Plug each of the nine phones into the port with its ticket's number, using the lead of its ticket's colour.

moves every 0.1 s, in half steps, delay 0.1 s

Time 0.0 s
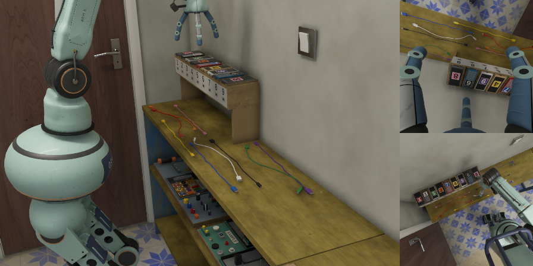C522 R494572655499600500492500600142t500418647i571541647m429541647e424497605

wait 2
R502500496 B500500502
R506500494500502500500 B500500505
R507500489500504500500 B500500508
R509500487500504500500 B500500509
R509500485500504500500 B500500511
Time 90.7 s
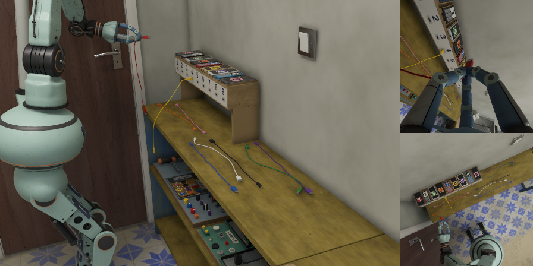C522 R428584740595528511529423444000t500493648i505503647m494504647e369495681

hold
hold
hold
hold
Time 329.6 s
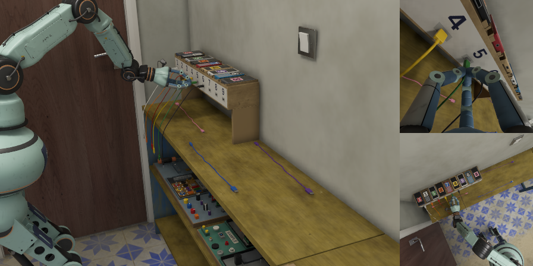C522 R480632720594530513526456414000t500491646i505503646m493505647e390543670

R512500503t500507497i493496496m509494495
R512500503t500508496i492495495m511493493
R514500505i491495495m512492493
R514500505t500509495i490494494m513491492
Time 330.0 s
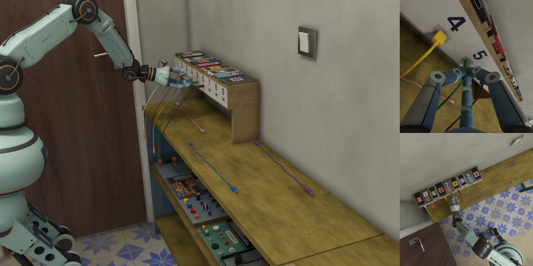C522 R481632721594531513526456414000t500492647i505503646m493505647e390544670

R514500505t500510495i489493493m514491491
Rt500511494i488493492m515490490
R514500503t500512493i487492491m516490489
Rt500513493i486492490m517489488
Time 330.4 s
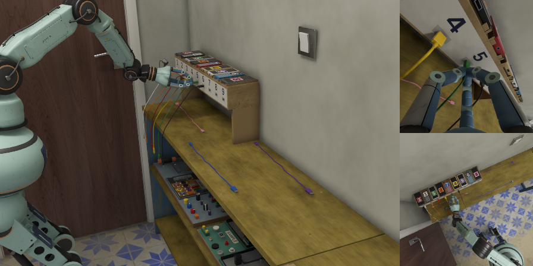C522 R482632721594531513526456414000t500492646i505503646m493505647e390544670

Ri485491490
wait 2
R508500501t500512494i487492491m516490490
R502500500t500503497i496498496m506495494
R502502498t500493500i508504500m495502499
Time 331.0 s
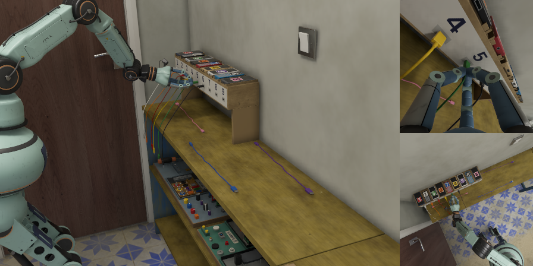C522 R482632721594531513526456414000t500492646i505503646m493505647e390544670

Rt500489500i512507501m490505500
R498500500t500488501i513508502m489505501
R494496498i508505502m492504501
R488486495t500498500m497501500
